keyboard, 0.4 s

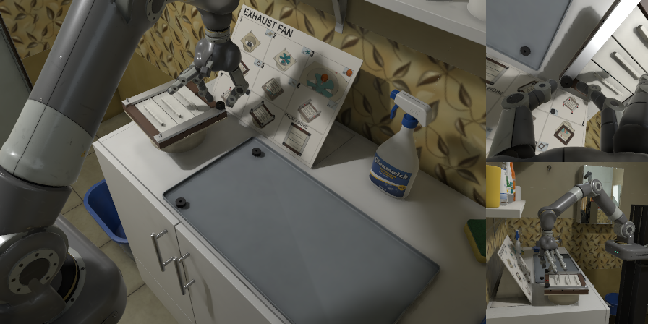R -72 671 906, -3 100 1, -94 -3 33, 35, tips 0 -30 176, 30 125 156, 0 28 178, -30 124 157. Camera 809, -1 71 70, 100 2 0

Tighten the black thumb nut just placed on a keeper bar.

> f3 w1 q39 x1
